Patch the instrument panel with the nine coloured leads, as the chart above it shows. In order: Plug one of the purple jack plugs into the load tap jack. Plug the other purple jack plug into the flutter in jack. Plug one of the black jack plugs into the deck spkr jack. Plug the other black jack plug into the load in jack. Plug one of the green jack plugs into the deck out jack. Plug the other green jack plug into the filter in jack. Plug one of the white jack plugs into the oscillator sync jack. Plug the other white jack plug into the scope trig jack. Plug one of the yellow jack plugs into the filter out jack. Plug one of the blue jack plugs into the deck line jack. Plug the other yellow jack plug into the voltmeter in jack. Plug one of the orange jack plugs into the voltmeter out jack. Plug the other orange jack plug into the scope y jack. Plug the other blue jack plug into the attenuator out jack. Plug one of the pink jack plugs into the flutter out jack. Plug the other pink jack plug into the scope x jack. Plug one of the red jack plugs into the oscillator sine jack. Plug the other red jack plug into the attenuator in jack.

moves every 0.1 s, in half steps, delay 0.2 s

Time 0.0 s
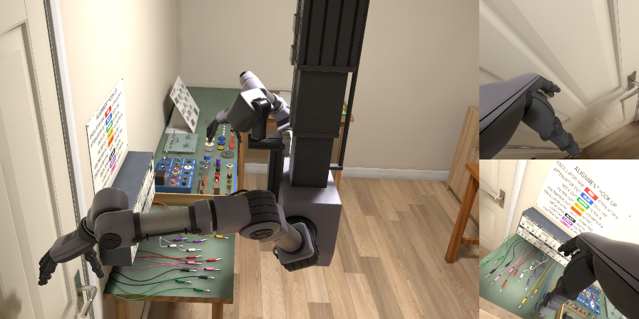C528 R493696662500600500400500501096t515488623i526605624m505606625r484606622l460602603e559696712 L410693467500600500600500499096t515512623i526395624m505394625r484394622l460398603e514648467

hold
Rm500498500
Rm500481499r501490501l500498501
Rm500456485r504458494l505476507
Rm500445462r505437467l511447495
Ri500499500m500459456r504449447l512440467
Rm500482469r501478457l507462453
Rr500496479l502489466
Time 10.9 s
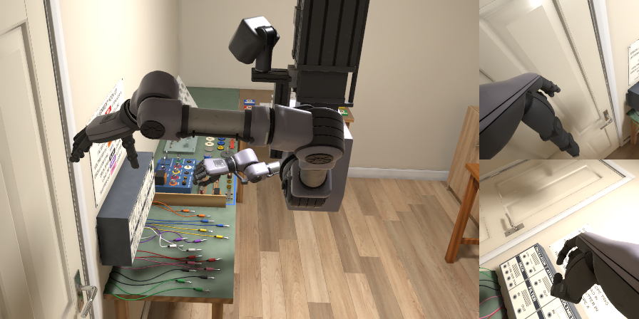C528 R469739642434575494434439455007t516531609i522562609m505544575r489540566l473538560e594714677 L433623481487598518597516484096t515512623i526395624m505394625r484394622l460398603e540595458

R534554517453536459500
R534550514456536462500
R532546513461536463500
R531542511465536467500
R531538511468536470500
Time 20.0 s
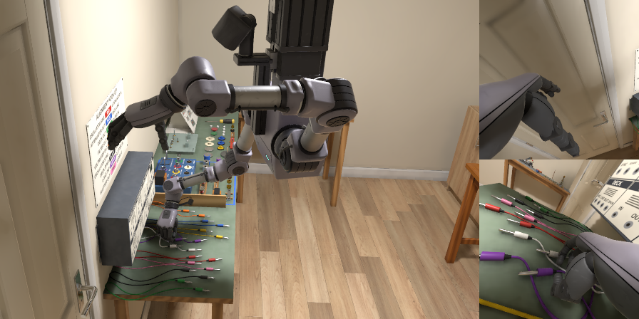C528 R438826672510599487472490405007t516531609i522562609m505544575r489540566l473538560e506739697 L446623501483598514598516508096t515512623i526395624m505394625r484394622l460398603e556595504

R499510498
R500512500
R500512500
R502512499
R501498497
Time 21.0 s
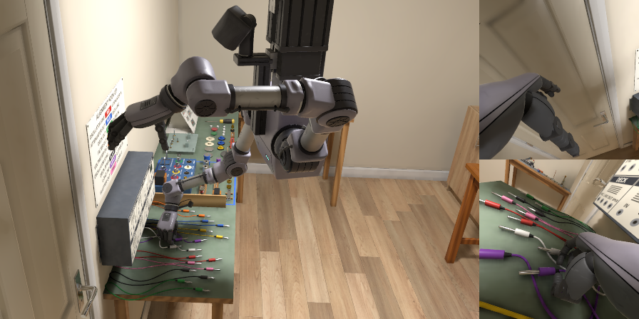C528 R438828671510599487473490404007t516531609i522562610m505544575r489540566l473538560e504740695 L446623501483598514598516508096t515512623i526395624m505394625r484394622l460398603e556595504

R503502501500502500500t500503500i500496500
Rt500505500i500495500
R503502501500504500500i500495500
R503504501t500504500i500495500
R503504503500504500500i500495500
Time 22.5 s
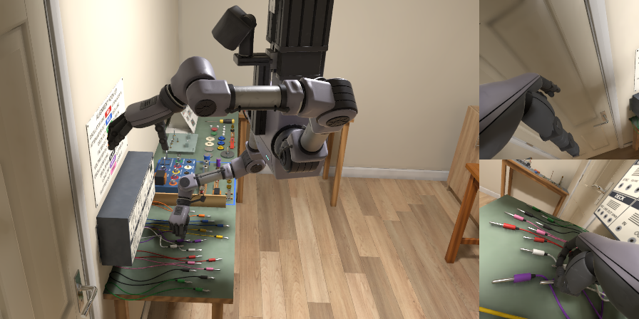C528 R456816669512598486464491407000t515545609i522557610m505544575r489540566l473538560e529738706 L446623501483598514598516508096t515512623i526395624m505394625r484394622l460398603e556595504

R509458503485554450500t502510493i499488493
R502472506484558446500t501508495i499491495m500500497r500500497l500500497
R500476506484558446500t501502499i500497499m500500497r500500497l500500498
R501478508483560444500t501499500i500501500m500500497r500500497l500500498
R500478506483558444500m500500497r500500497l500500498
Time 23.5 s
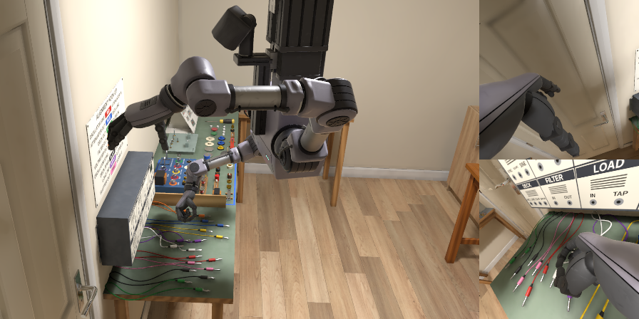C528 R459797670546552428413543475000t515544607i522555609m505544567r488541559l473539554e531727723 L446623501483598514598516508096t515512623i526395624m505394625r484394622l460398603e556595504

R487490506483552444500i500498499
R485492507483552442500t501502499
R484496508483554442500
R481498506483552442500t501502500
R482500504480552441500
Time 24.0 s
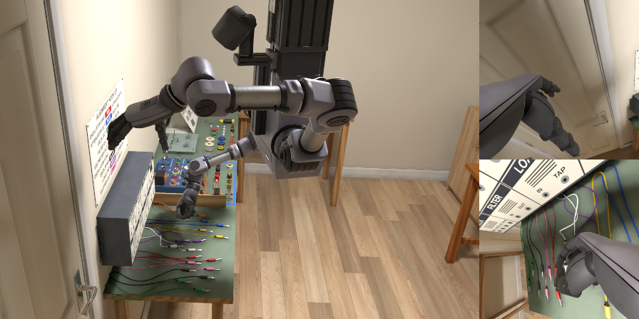C528 R455794671523519405442581503000t515544607i522554609m505544568r488541560l473539554e531725726 L446623501483598514598516508096t515512623i526395624m505394625r484394622l460398603e556595504

R480500503480552441500
R480502503482552439500
R480502503482550439500
R478502503480548441500
R475504502480548441500
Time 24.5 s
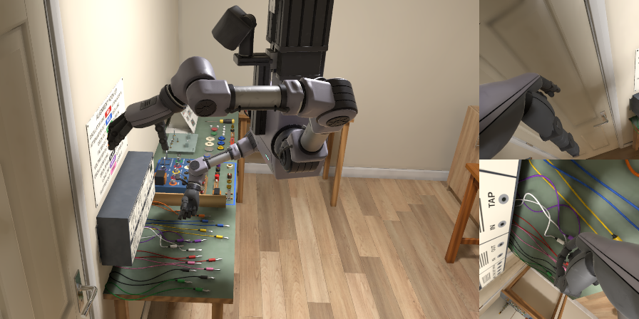C528 R448793672480501402496600502000t515544608i522554609m505544568r488541560l473539554e531725726 L446623501483598514598516508096t515512623i526395624m505394625r484394622l460398603e556595504

R473506501480546441500
R466508501482542445500l500500501
R459510503487534454500t500501499
R448514503492522471500
R448516501496510489500
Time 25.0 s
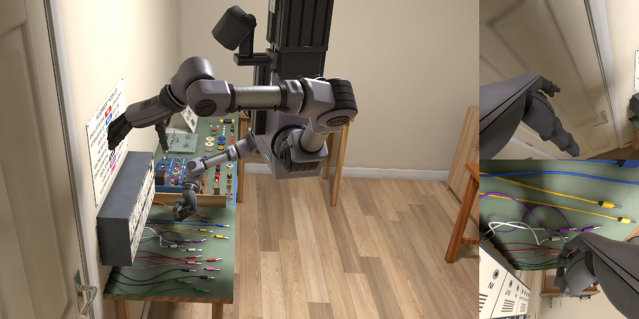C528 R438795673445505417541589479000t515544608i522554609m505544568r488541560l473539555e527728723 L446623501483598514598516508096t515512623i526395624m505394625r484394622l460398603e556595504

R466510501
R487504500
Rt501502499
hold
hold
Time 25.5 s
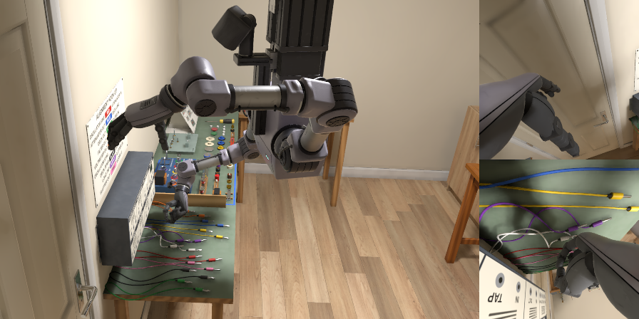C528 R431797673442507419544586476000t515544608i522554609m505544568r488541560l473539555e521731719 L446623501483598514598516508096t515512623i526395624m505394625r484394622l460398603e556595504

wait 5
R528500501501496504500t501500500i500499500m500500501
R552500499503492509500t500495500i500502500m500500503r500499503l500499502
R557502500508480525500t500489501i500506501m500500505r500499505l500499504
R538502500511466540500t500488501i500507501m500500505r500499505
R525502500515458550500
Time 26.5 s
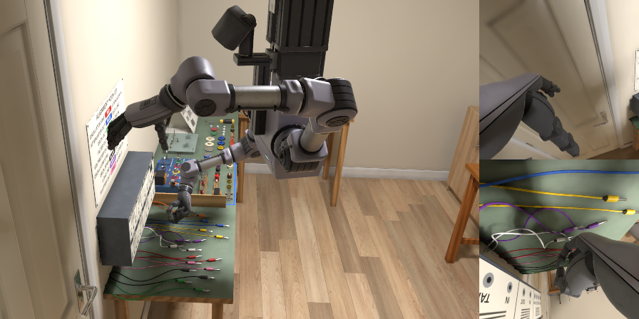C528 R438797673445506417541589479000t515542608i522555609m505544570r489540562l473538556e527729722 L446623501483598514598516508096t515512623i526395624m505394625r484394622l460398603e556595504

R522502501515458552500i500502500
R519502500515456552500
R517500501513456552500
R516500499513456552500
R516502499513456552500
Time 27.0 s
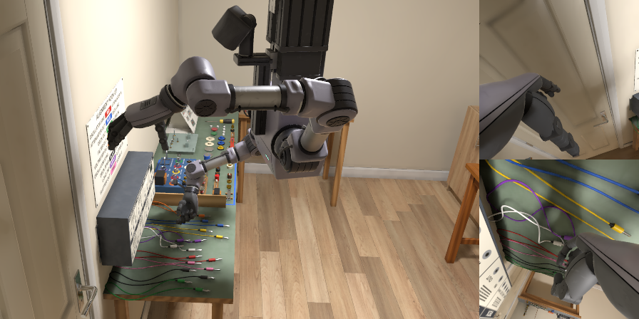C528 R446797673480500402500600500006t515531609i522561610m505544574r489540566l473538559e527728723 L446623501483598514598516508096t515512623i526395624m505394625r484394622l460398603e556595504

R515502499513454552500
R515502499513454552500
R514502497513456551500
R514502497511456551500
R514502497511454551500
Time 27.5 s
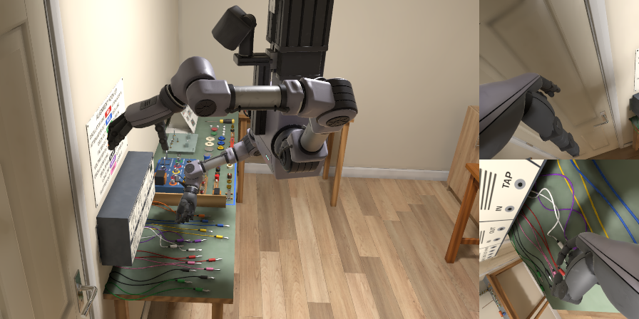C528 R452798672518511402453589501006t515531609i522561610m505544574r489540566l473538559e526729722 L446623501483598514598516508096t515512623i526395624m505394625r484394622l460398603e556595504

R514504497511454551500
R513504496511454551500
R513504496511452551500
R513506496510452549500
R511508494508452550500
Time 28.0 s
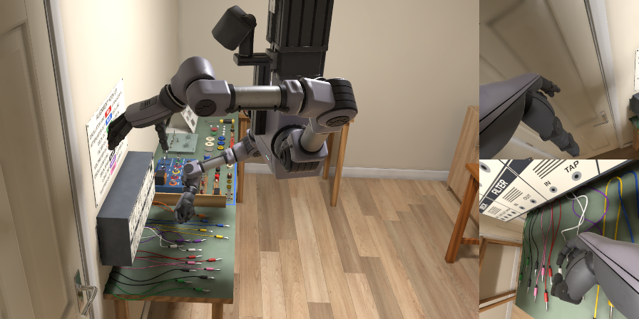C528 R456800672546536419421559482006t515531609i522561610m505544574r489540566l473538559e525729721 L446623501483598514598516508096t515512623i526395624m505394625r484394622l460398603e556595504

R511508494508452550500
R511510496508452550500
R511512496508452550500
R511514494508452550500
R508516493508452548500
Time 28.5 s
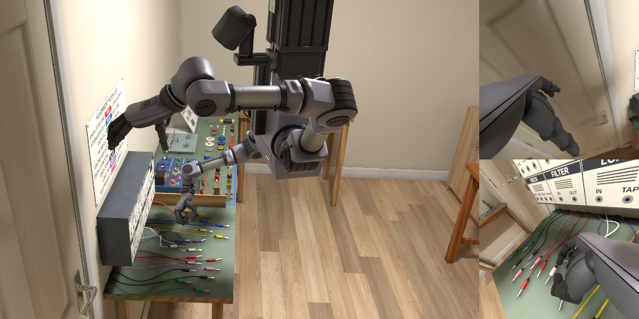C528 R460804672553565445418524448006t515531609i522561610m505544574r489540566l473538559e526731718 L446623501483598514598516508096t515512623i526395624m505394625r484394622l460398603e556595504

R509518495506450549500
R507518496506450549500
R505524496505452547500
R497542499505460540500
R483556499504468530500
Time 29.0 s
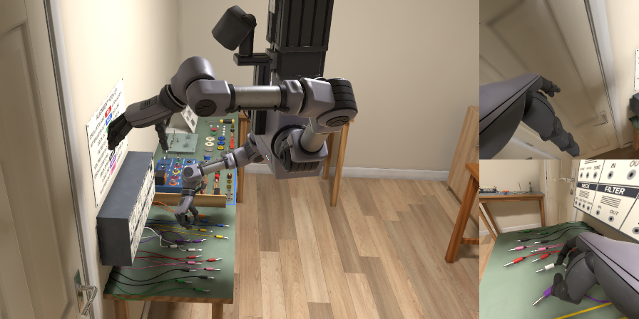C528 R461809672537588470444495417006t515531609i522561610m505544574r489540566l473538559e527734714 L446623501483598514598516508096t515512623i526395624m505394625r484394622l460398603e556595504

R447550505502480518500
R415534510
R407516512
R423506509
R458502506
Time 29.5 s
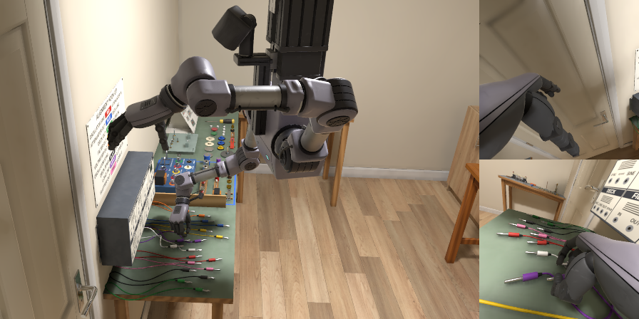C528 R448821673524594478464487408006t515531609i522561610m505544574r489540566l473538559e509738703 L446623501483598514598516508096t515512623i526395624m505394625r484394622l460398603e556595504

hold
hold
hold
hold
hold
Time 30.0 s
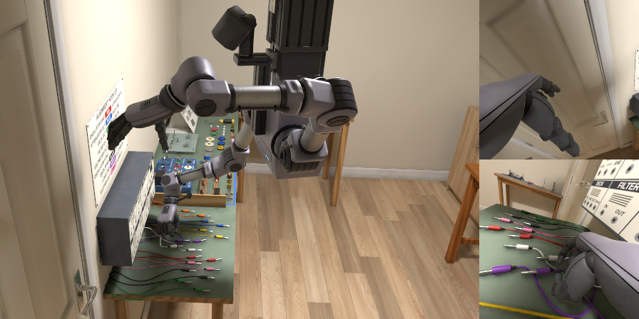C528 R441821674524594478464488408006t515531609i522561610m505544574r489540566l473538559e503737701 L446623501483598514598516508096t515512623i526395624m505394625r484394622l460398603e556595504

hold
R501508491500502500500
R504518482500504500500
R506526479500504500500
R505530484500504500500
R501526491
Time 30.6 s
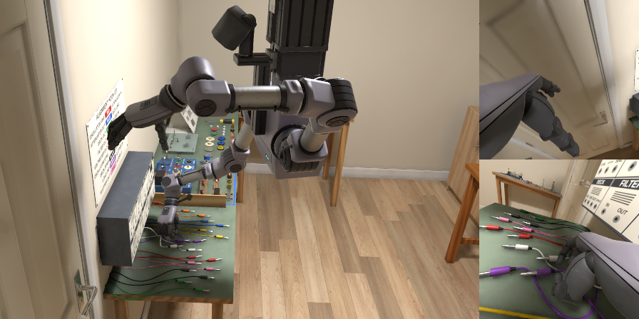C528 R441823672524594478462488408006t515531609i522561610m505544574r489540566l473538559e503738698 L446623501483598514598516508096t515512623i526395624m505394625r484394622l460398603e556595504

R501520497
R501510502
hold
R501504497
Rt500499500
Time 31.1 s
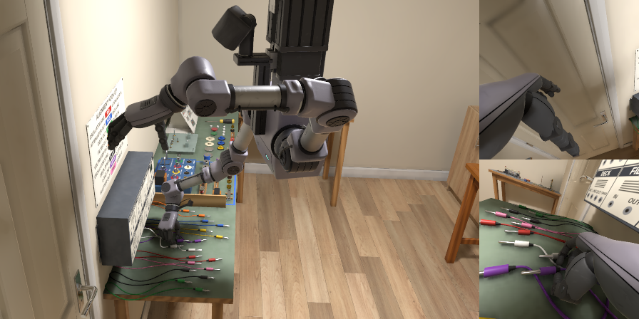C528 R442828670524594477461488409005t516532608i522561610m505544574r489540566l473538559e501738696 L446623501483598514598516508096t515512623i526395624m505394625r484394622l460398603e556595504

Ri500501500
hold
R502504499t500502500i500499500
R502504499502502499500t500505501i500496501
R502502499502504499500
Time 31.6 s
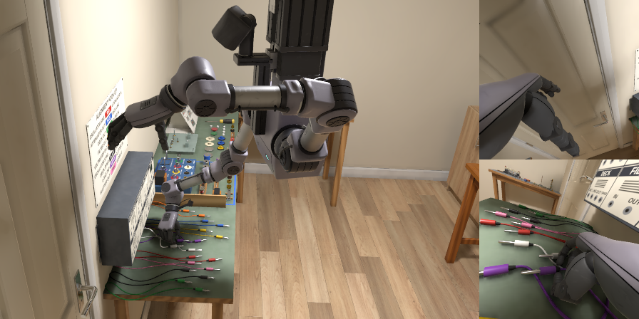C528 R441828670523594477461488409006t516531608i522561609m505544574r489540566l473538559e500738696 L446623501483598514598516508096t515512623i526395624m505394625r484394622l460398603e556595504

R501502497i499496500
R501502497500502500500t499502500i499495499
R501502497500504500500t499502500i499495500
R502504499t499500500i500498500
R502504499500504500500t501503499i500496498r500500499
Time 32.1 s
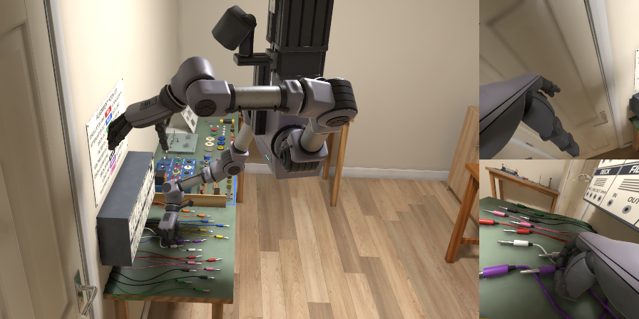C528 R441828670523595477459488410000t516537608i522555610m505544574r489540566l473538559e502739696 L446623501483598514598516508096t515512623i526395624m505394625r484394622l460398603e556595504

R504500499t501508497i499492495m500500497r500500497l500500498
R516484499t501511495i499489493
R532466496t501509496i499491494m500500497r500500497l500500497
R563454492t501505498i500494497m500500497r500500497
R587448488497502499500t501507497i500493496m500500497l500500498
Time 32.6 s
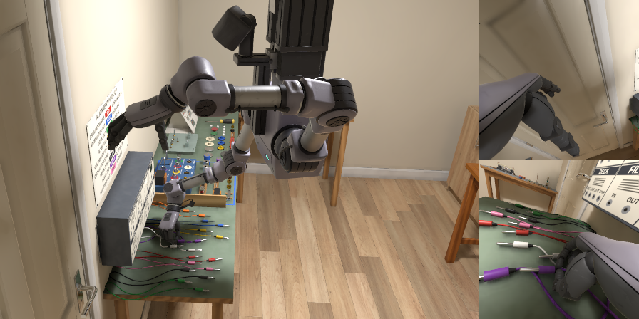C528 R443826670522595477457489411000t516538608i521553609m505544571r489540563l473538557e509739699 L446623501483598514598516508096t515512623i526395624m505394625r484394622l460398603e556595504

R579436490496512489500t501508496i499492495m500500497r500500497l500500498
R554424497494524477500t501509495i499491494m500500497r500501497l500500498
R526434502492536463500t501510495i499490493m500500497l500501498
R512454504490548451500t502511495i499489493m500500497r500501498l500501498
R502468506488554445500m500500497r500501498l500501498
